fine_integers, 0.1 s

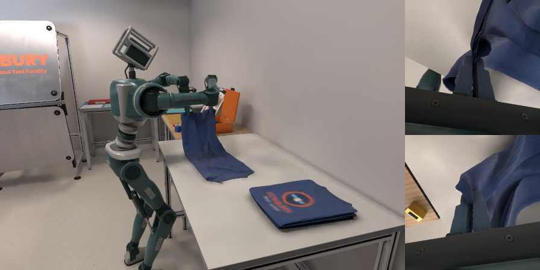R 520 -58 245, 0 5 -100, -37 -93 -5, 4. L 362 -28 245, 14 2 -99, 3 -100 -2, 4. Base. Camera -433 -1458 581, 51 81 -28, 84 -54 -1
52007,-5800,24505,-30352,5776,113,432,36163,-2800,24472,-31122,-431,-2266,369,0,0,0

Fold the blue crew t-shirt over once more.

52009,-5779,24493,-30336,5799,106,0,36153,-2788,24449,-31121,-450,-2263,0,-4,-15,-1
